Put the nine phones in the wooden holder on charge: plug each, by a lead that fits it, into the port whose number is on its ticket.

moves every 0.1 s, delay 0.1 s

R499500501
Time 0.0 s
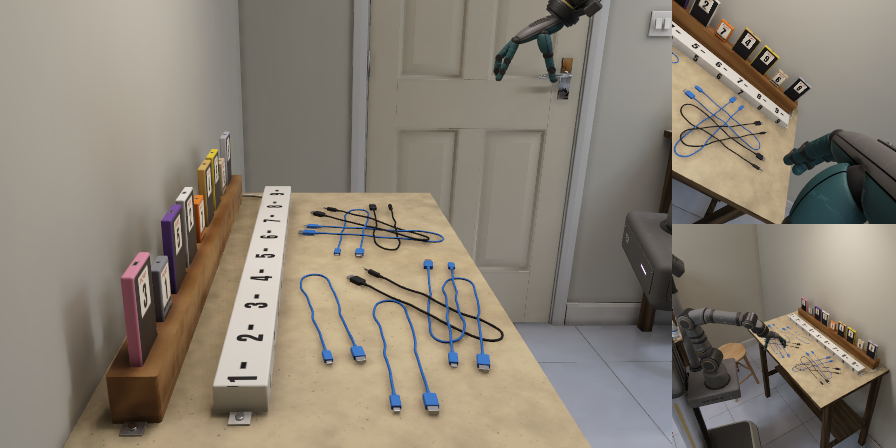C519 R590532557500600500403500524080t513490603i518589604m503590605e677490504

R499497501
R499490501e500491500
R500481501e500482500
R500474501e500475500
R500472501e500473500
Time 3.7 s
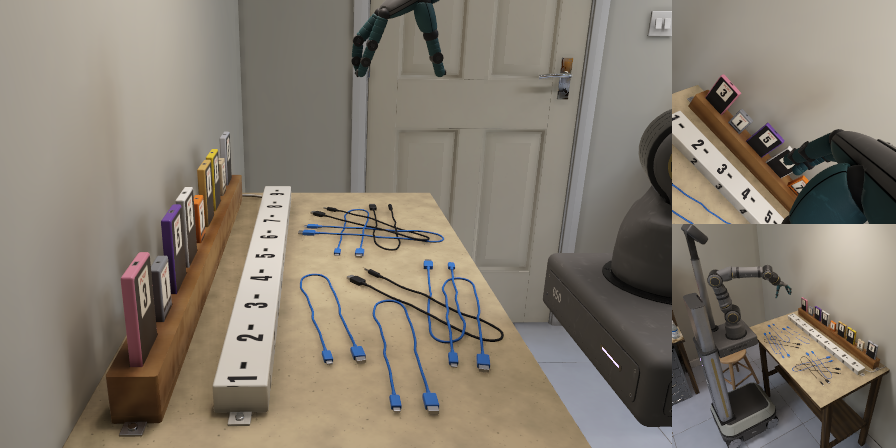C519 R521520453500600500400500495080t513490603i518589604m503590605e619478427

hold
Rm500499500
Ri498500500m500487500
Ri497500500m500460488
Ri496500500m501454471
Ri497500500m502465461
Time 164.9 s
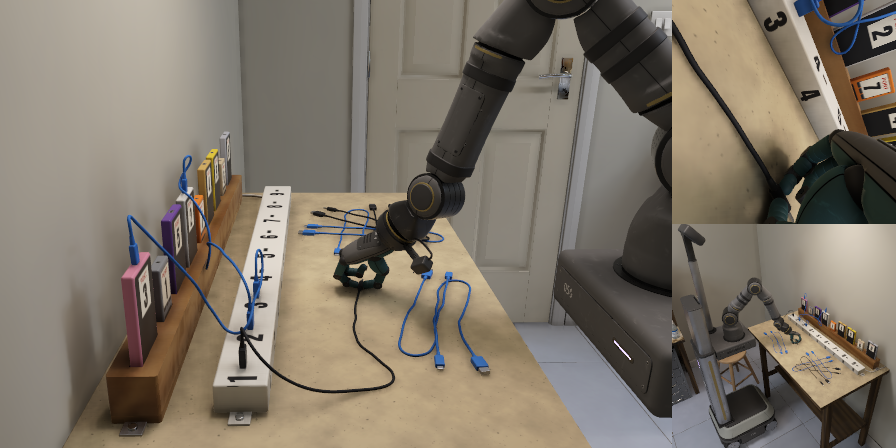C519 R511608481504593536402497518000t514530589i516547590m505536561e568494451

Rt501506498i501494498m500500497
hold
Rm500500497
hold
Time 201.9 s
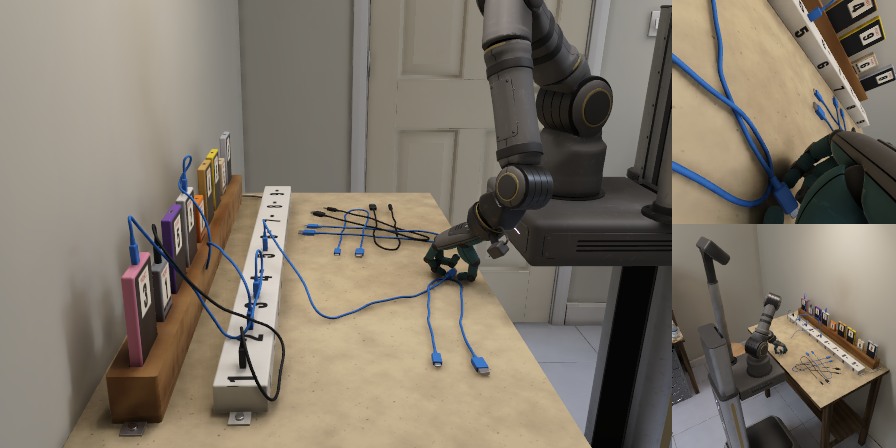C519 R550608492511597523415498552010t514523590i515556591m505536562e566495509

hold
hold
hold
hold
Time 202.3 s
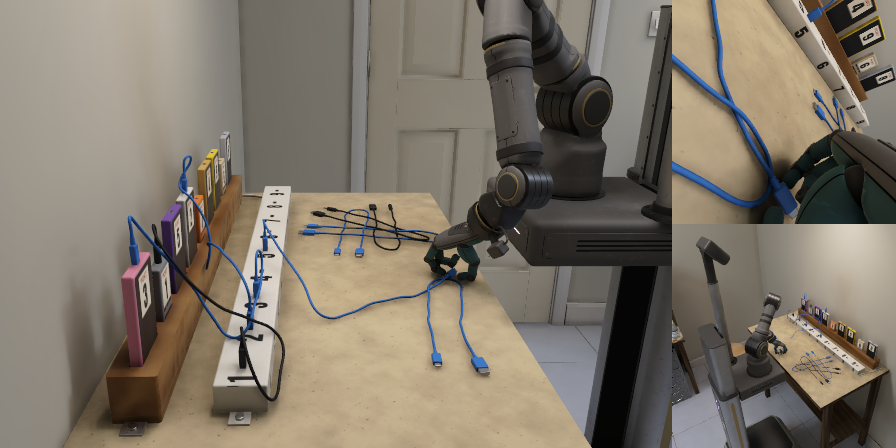C519 R550608492511597523415498552010t514523591i514555592m505536562e566495510

hold
hold
hold
hold
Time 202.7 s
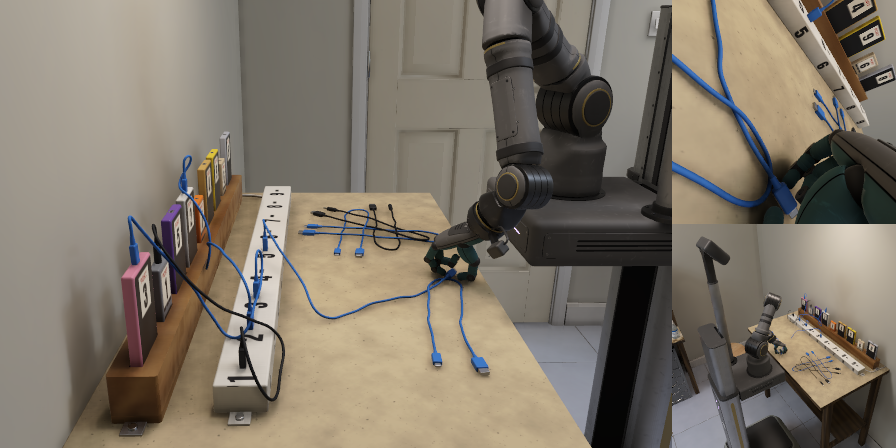C519 R550608492511597523415498552010t514523591i514555592m505536562e566495510

hold
hold
hold
hold
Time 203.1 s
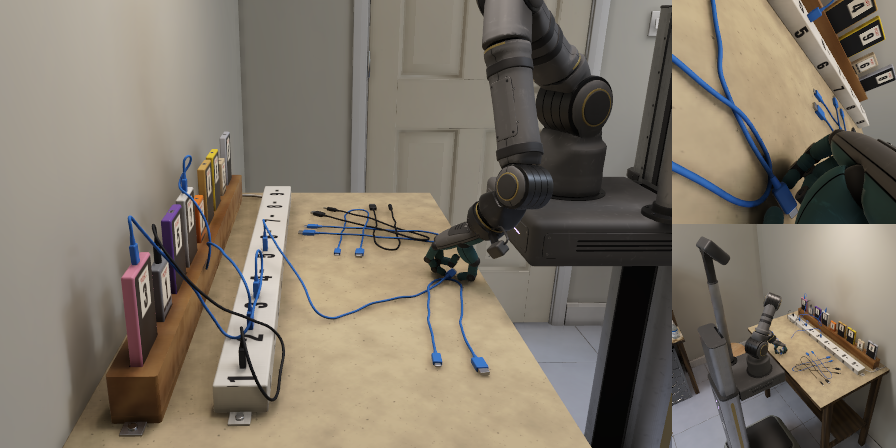C519 R550608492511597523415498552010t514523591i514555592m505536562e566495510

hold
hold
hold
R498502502
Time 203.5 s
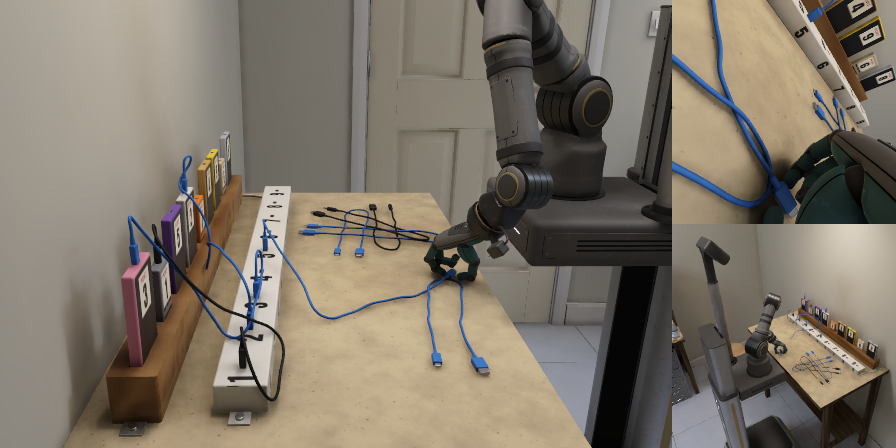C519 R550608492511597523415498552010t514523591i514555592m505536562e566495510

R496503503
R496503504i500501500
Rt501500500
hold
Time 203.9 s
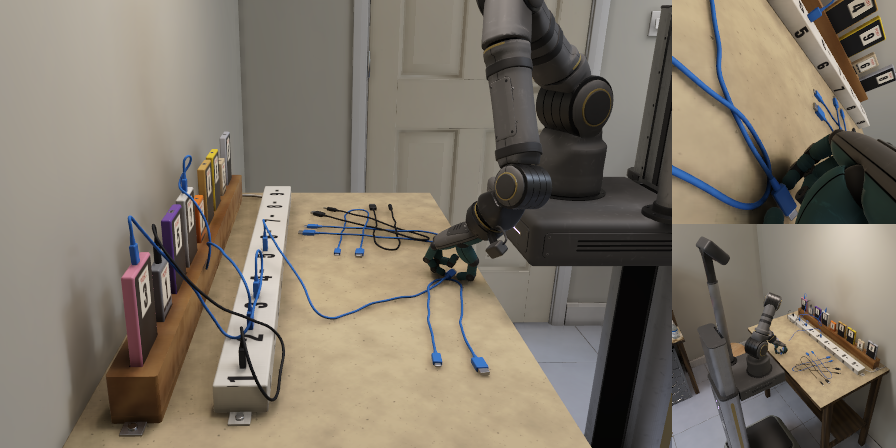C519 R549608492511597523415498552010t514523590i515554591m505536562e566495510

Rt501500501
Rt501500501
Ri499502502
R498502501501500501500t500505501i500496501
R498502501502499502500
R499502501502499503500i500495500
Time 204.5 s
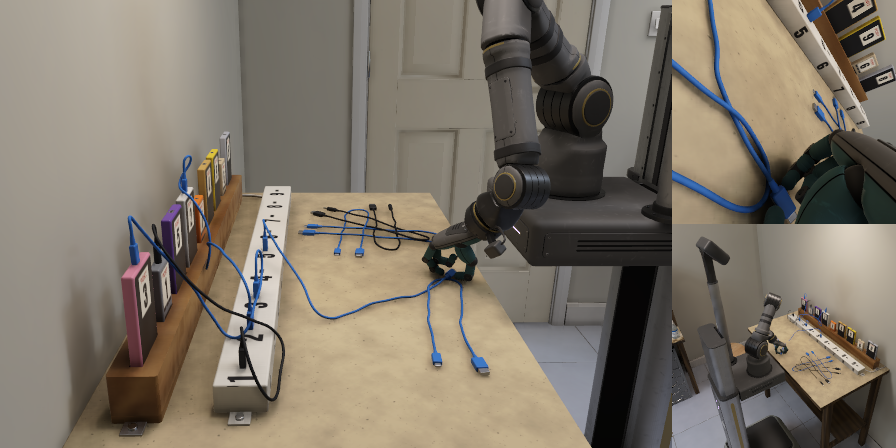C519 R549608492511597523415497552007t514525590i515553591m505536562e566495510

Rt501502500i501495500
Rt501497500i500499500
Rt501500499i500498499
Rt501503498i501496498m500500498
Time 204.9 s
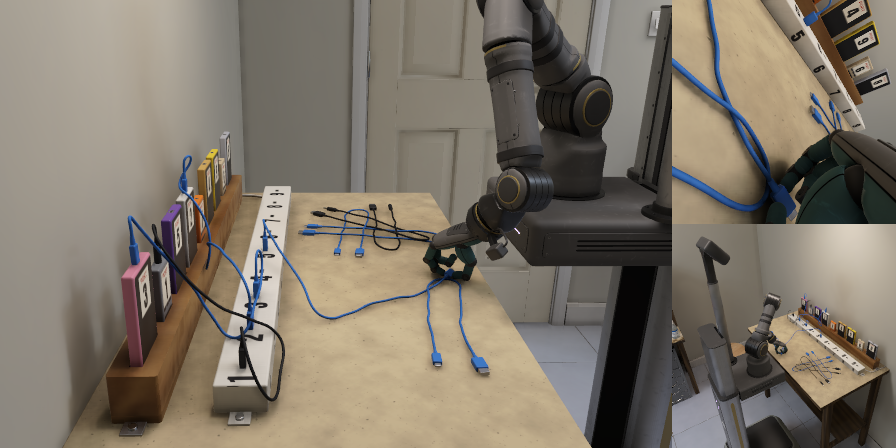C519 R548608492508597525414494551004t514526590i515550591m505536562e566496509

Rt501506498i501494497m500500497
hold
Rt501506498i501494498m500500497
hold
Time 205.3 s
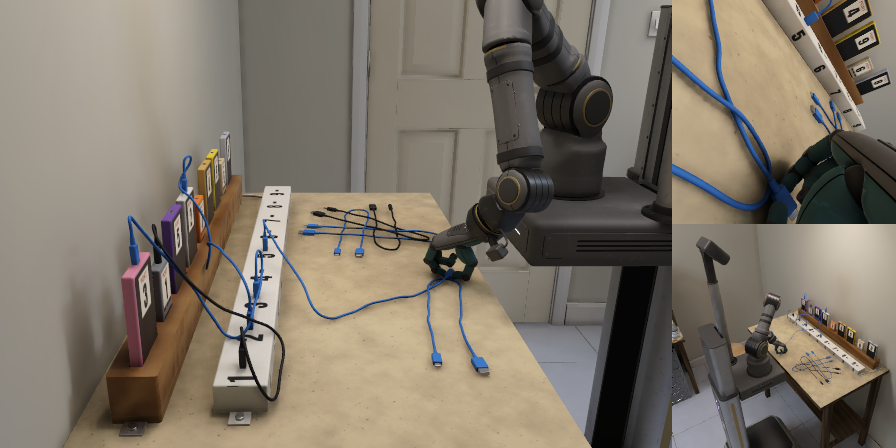C519 R549608492508597525414494551002t514527589i515549590m505536559e566496509

Rm500500497
Rt502506498i501495498
Rt501504500i500497500m500500497
Ri500496499
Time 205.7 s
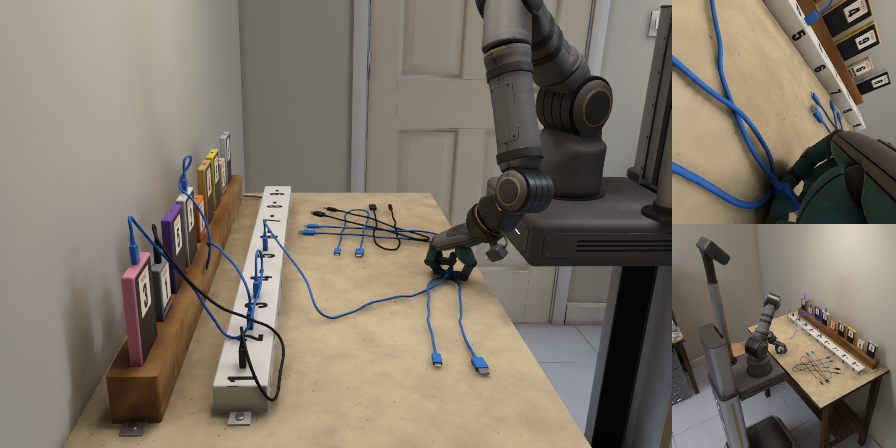C519 R548609492508597525414494551000t515531588i516546589m505536556e566496508

Rt501504499
Rt501505498i501495498m500501498
hold
R499498503500499500500
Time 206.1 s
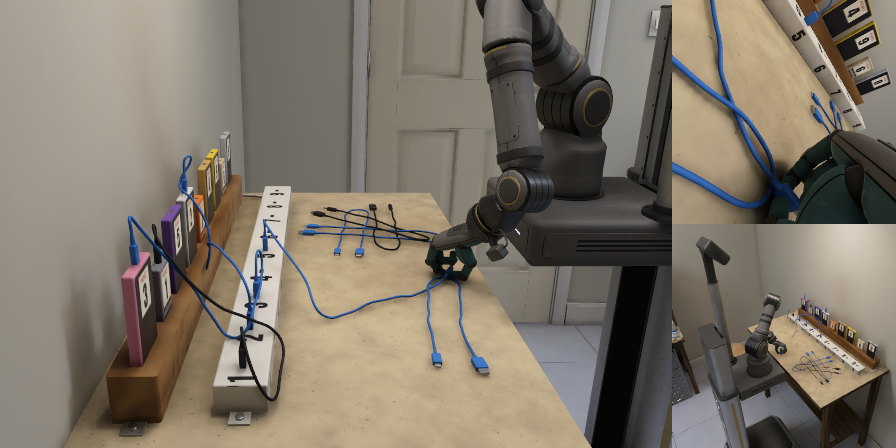C519 R549609492508597525414494551000t515531589i516545590m505537553e566496508

R499495507500497499500
R499493513500493499500t501504499i501496499m500501500
R500494517500488498500t500502500i500498500
R500498518500485498500t500501500m500500501
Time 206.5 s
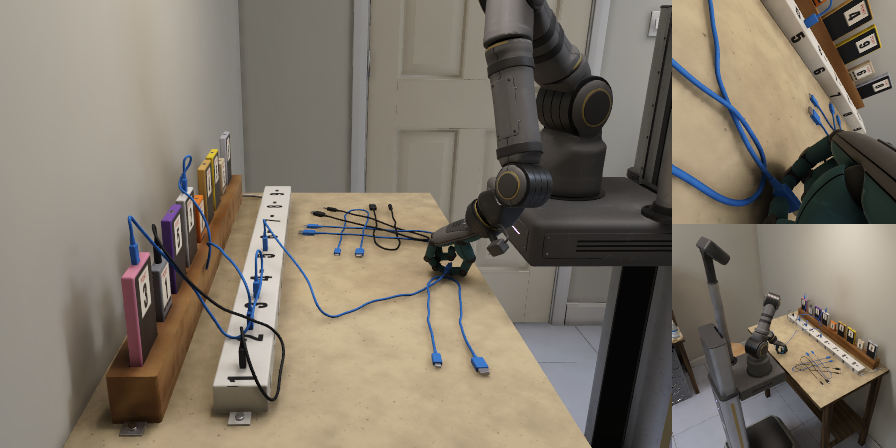C519 R548607495508597525412495547000t515531589i516546591m505538553e567494510

R500503518500486498500
R500506514500490498500m500499501
Rt501503499i501497499m500500501
hold
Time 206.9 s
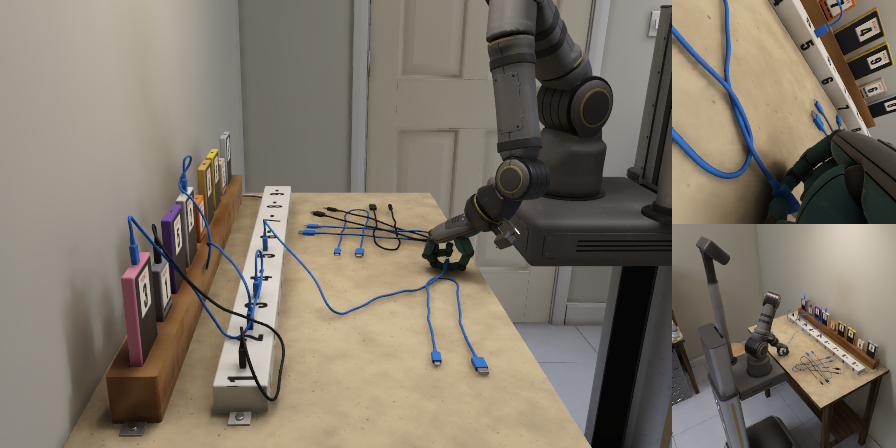C519 R548608500506596526406497534000t515530590i516546591m505537554e569491513

Rt500504499
Rt500505498i500496498
Ri500495498m500500499
Ri501496498
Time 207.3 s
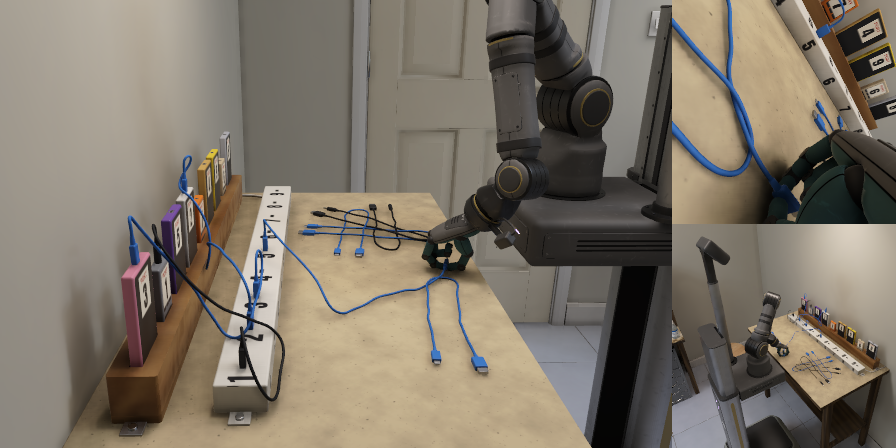C519 R548608500506596526406497533000t514531590i516546591m505538554e569491513

Rt500501500i500499500m500500499
Rt500499500i500501500m500500501
Rt500498500i500502500m500500501
Rt500498500i500502500
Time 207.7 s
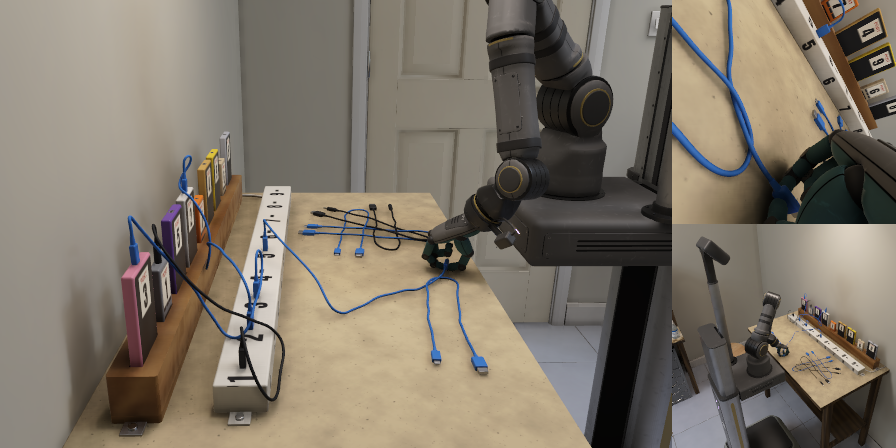C519 R548608500506596526406497533000t514530590i516546591m505537554e569491513

Rt500497500i500503500
Rt500494501i499508501m500500501
Rt500492502i499510501m500499504
Rt500492502i498509501m500500505
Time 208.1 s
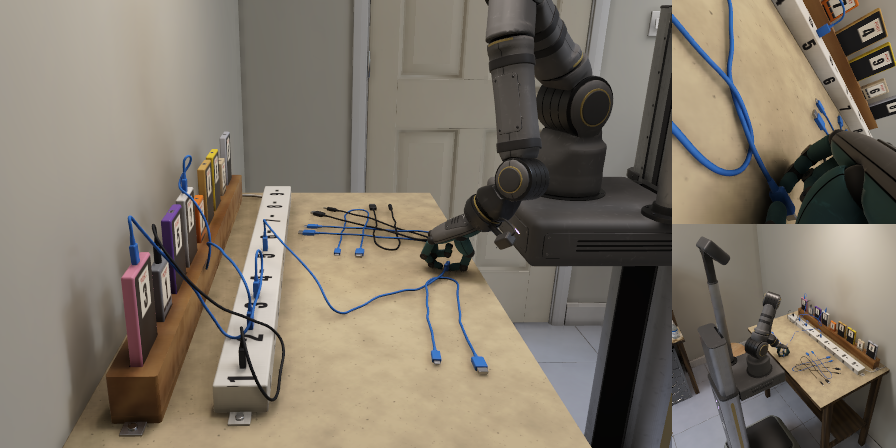C519 R548608500506596526406497533006t514526590i516551591m505537555e569491513

Rt500493501i498507501m500500505
Rt500495500m500500504
R499501501499500500500t501500500i500499500m500499503
R498501501t501505499i501495499m500500501
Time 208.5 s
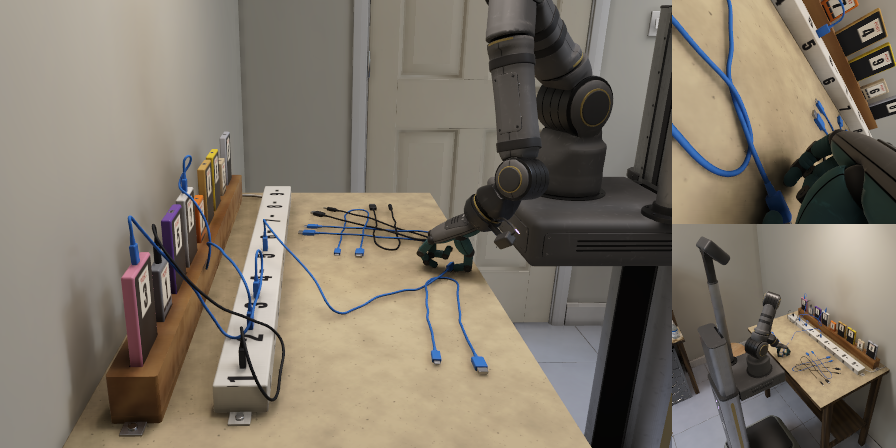C519 R548608500506596526406497533015t514520590i514559592m505537561e569491513

R497502500t501509498i502492497m500500497
R497502500499500500500t500509498i501492497m500500497
Rm500500497
Ri500497500m500500497
